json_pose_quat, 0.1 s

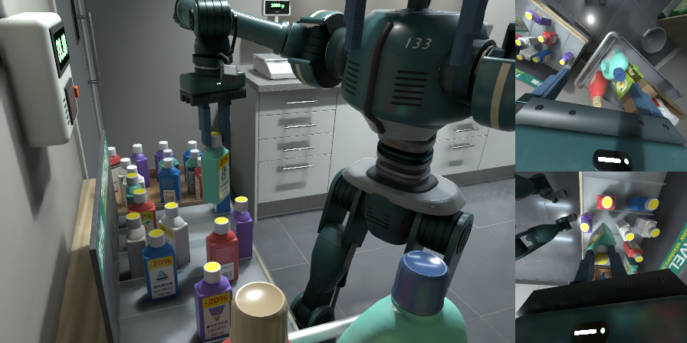R 424 -155 275, 0 0 -100, 99 -10 0, 26. L 437 198 479, 0 0 -100, 0 100 0, 110. Base. Camera 834 409 529, -61 -67 -42, -74 67 1
{"right": {"position": [0.424, -0.155, 0.275], "rotation": [0.002, 0.742, 0.671, 0.000], "gripper": 0.026}, "left": {"position": [0.437, 0.198, 0.479], "rotation": [0.001, 0.000, 1.000, 0.000], "gripper": 0.110}, "base": [0.000, 0.000, 0.000]}

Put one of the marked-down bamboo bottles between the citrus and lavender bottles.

{"right": {"position": [0.423, -0.104, 0.284], "rotation": [0.001, 0.588, 0.809, 0.001], "gripper": 0.017}, "left": {"position": [0.438, 0.199, 0.479]}}
